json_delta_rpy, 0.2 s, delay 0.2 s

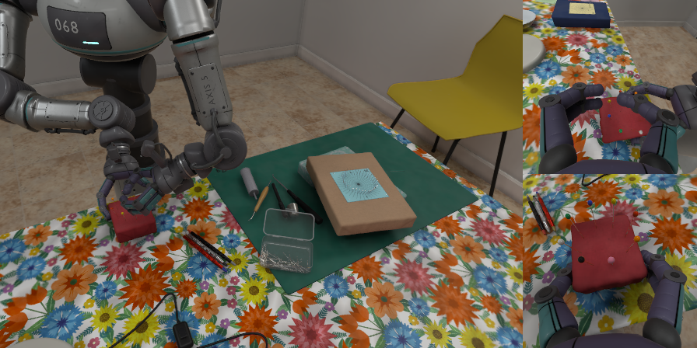R 339 160 18, 72 40 -57, 49 -87 1, 59, tips 0 -37 96, 8 32 97, -8 33 97. L 379 181 85, 38 -81 -45, -90 -43 2, 11, tips 0 12 84, 8 -11 85, -8 -11 85. Camera 732 415 471, -76 -7 -64, -15 99 7

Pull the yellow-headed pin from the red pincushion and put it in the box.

{"right": {"grip": 0.53}, "left": {"position": {"x": 2.3, "y": -4.2, "z": -3.4}, "rotation": {"roll": -3.7, "pitch": 2.8, "yaw": 5.8}}}
